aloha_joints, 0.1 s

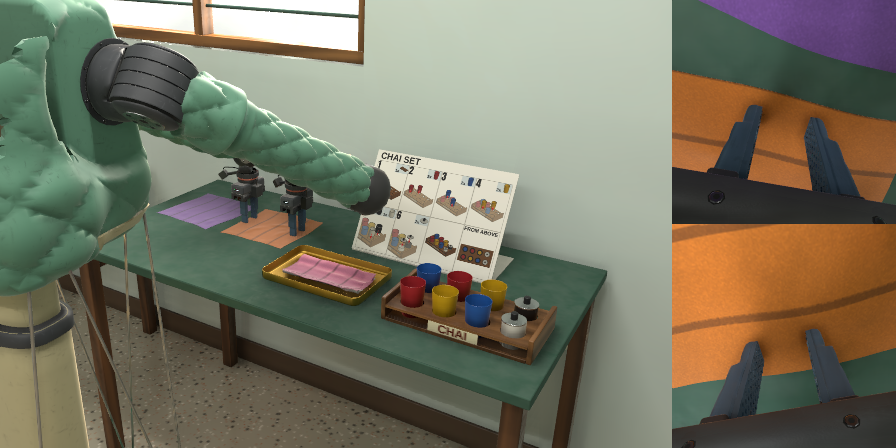R joints 55 29 -76 83 60 -82 -33, 811 -100 795, 0 0 -100, 100 -7 0, 36. L joints 71 27 -101 81 75 -68 -36, 826 84 797, 0 0 -100, 100 -8 0, 36. Torso joints 824. Base. Camera -855 -1087 1626, 82 42 -39, 46 -89 1
[1.244, 0.471, -1.765, 1.407, 1.311, -1.189, -0.630, 0.33, 0.955, 0.503, -1.328, 1.454, 1.039, -1.436, -0.578, 0.33, 0.824, 0.000, 0.000, 0.000]

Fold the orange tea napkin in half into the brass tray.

[1.239, 0.469, -1.767, 1.401, 1.307, -1.183, -0.631, 0.33, 0.951, 0.500, -1.329, 1.447, 1.036, -1.430, -0.581, 0.33, 0.824, 0.000, 0.000, 0.000]
